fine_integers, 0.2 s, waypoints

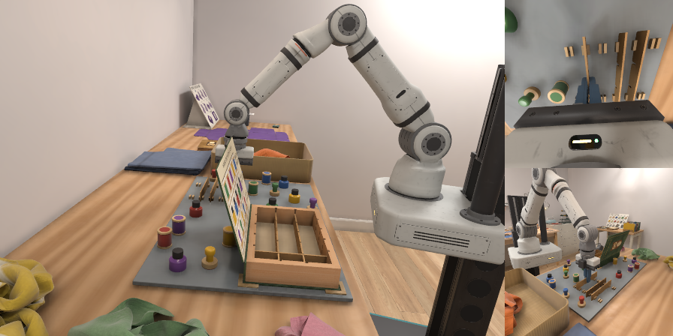R 592 144 42, 0 1 -100, 97 24 0, 2. Camera 286 1101 402, 24 -93 -29, -96 -27 7
59176,14387,4156,-19357,-24633,-81,200

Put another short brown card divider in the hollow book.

59129,14426,6610,-19693,-24374,-93,0
